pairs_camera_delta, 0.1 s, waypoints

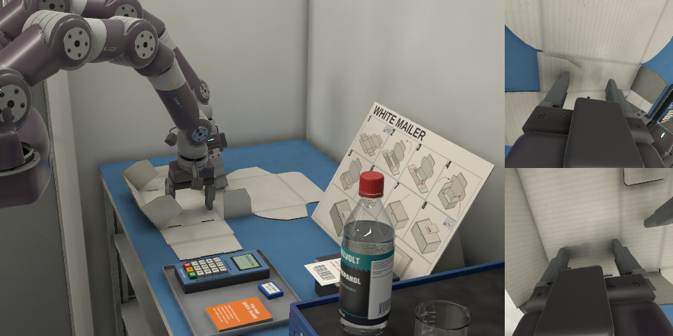R -147 90 1678, -9 81 58, 93 -14 35, 84. L -88 34 1771, 25 96 13, 32 4 -95, 70. Base. Camera 1494, -1 -93 -37

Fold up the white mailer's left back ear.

R: position x=-2 y=+12 z=+5 rotation rx=+0.1 ry=-0.2 rz=+0.7 grip=+1 | L: position x=+1 y=+1 z=+1 rotation rx=-0.2 ry=+0.0 rz=+0.0 | base forward=+0 left=+0 turn_left=+0.0
